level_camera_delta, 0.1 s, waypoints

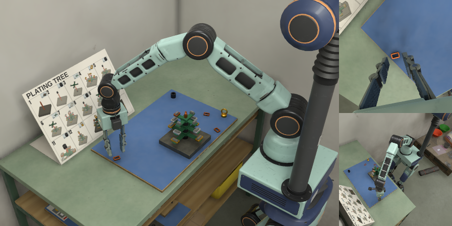R -204 1090 1189, 0 100 0, 90 0 44, 38. Base. Camera 1156, 0 61 79, 100 0 0

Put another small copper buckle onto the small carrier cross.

R499513500 B500501500
